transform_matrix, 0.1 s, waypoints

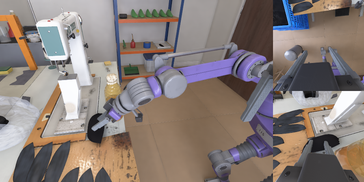R 799 -121 814, 65 -24 -72, -36 -93 -2, 40. L 461 166 1035, 0 0 -100, 0 -100 0, 80. Camera 716 286 1237, -14 -81 -57, -99 17 1
right matrix: 0.668 -0.358 0.653 0.799 -0.269 -0.934 -0.237 -0.121 0.694 -0.017 -0.720 0.814; gripper: 0.040
left matrix: 1.000 -0.001 0.000 0.461 -0.001 -1.000 0.000 0.166 0.000 0.000 -1.000 1.035; gripper: 0.080

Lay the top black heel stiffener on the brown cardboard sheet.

right matrix: 0.671 -0.360 0.648 0.802 -0.271 -0.933 -0.238 -0.127 0.690 -0.016 -0.724 0.805
left matrix: 1.000 0.000 0.000 0.460 0.000 -1.000 0.000 0.165 0.000 0.000 -1.000 1.035
